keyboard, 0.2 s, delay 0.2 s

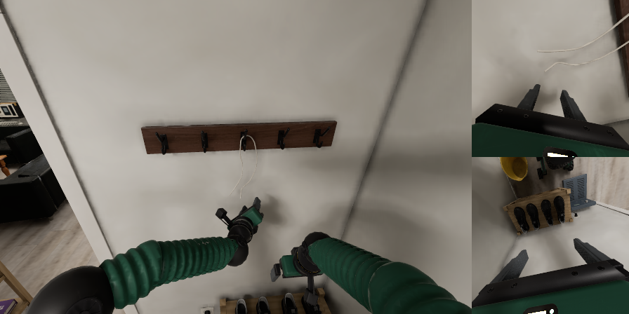R 180 625 377, -3 94 34, -100 0 -8, 110. L 59 498 565, 24 26 93, 73 -68 0, 50. Base. Head -5 27. Camera 1457, 0 46 89, 100 0 0

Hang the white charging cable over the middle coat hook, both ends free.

L> a9 r30 s33 i1 q4 l1
